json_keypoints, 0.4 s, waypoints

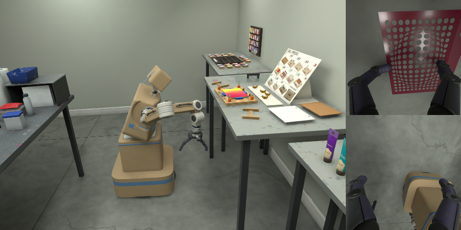R 397 -431 537, -14 0 -99, -98 -12 14, 126, tips 0 -87 138, 0 87 138. L 60 406 5, -5 1 -100, -100 -1 5, 99, tips 0 82 141, 0 -33 132. Base. Camera 298 -1846 1412, -1 92 -40, 100 -1 -6
{"right": {"points": [413.9, -430.6, 656.1, 469.3, -422.1, 527.3, 325.6, -439.3, 547.2], "thumb": [0.0, -87.4, 137.6], "index": [0.0, 87.1, 138.2]}, "left": {"points": [65.9, 405.1, 124.4, 0.6, 405.4, 7.5, 119.4, 406.4, 1.6], "thumb": [0.0, 82.3, 141.3], "index": [0.0, -33.2, 131.5]}, "base": [0.0, 0.0, 0.000]}

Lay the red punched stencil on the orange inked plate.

{"right": {"points": [414.0, -430.2, 656.3, 469.3, -421.8, 527.4, 325.6, -439.0, 547.4], "thumb": [0.0, -87.9, 137.9], "index": [0.0, 87.4, 138.1]}, "left": {"points": [56.4, 404.9, 127.1, 8.3, 405.1, 6.9, 105.3, 405.9, 7.2], "thumb": [0.0, 73.6, 145.6], "index": [0.0, -29.8, 130.7]}, "base": [-0.1, 0.1, 0.000]}
